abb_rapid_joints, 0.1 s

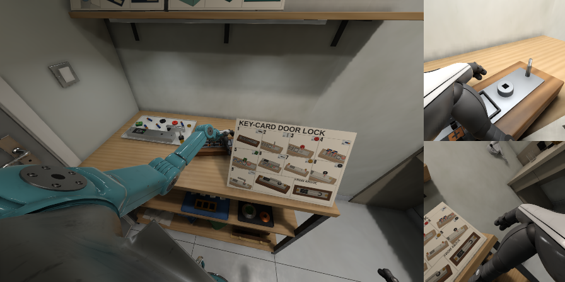R joints -33 36 -4 115 39 16 75, 370 -254 903, 60 79 -9, 79 -61 -1, 96, tips 15 -12 123, 21 106 124, 4 106 125. L joints 40 18 -3 57 43 -48 16, 660 289 845, 20 -56 -80, -94 -34 1, 96, tips 18 37 105, 21 -130 107, 4 -130 109. Torso joints 331. Base. Head 36 42. Camera 125 48 1394, 60 44 -67, 59 -81 0
T_ROB_R: MoveAbsJ [-33.1,36.3,-4.4,115.4,39.2,15.6,74.5], vmax, fine, tool0;
T_ROB_R: g_MoveTo 96.0;
T_ROB_R: Set_thumb [15.0,-12.0,123.1];
T_ROB_R: Set_index [21.2,105.6,124.3];
T_ROB_R: Set_middle [4.0,106.3,125.3];
T_ROB_L: MoveAbsJ [40.5,17.8,-2.8,57.2,42.6,-48.5,16.0], vmax, fine, tool0;
T_ROB_L: g_MoveTo 96.0;
T_ROB_L: Set_thumb [18.0,37.2,105.5];
T_ROB_L: Set_index [21.0,-129.7,107.1];
T_ROB_L: Set_middle [4.0,-130.0,108.5];
Set_torso [331.4];
Set_base [0.0,0.0,0.0];
Set_head [35.9,42.1];

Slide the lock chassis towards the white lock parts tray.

T_ROB_R: MoveAbsJ [-32.7,36.2,-4.4,115.4,39.3,15.2,74.5], vmax, fine, tool0;
T_ROB_L: MoveAbsJ [43.3,15.3,-3.8,51.7,41.0,-44.9,15.4], vmax, fine, tool0;
T_ROB_L: Set_thumb [14.0,36.2,106.5];
T_ROB_L: Set_index [21.6,-130.0,106.9];
T_ROB_L: Set_middle [4.0,-130.2,108.5];
Set_base [0.1,0.0,0.0];
Set_head [35.7,42.1];
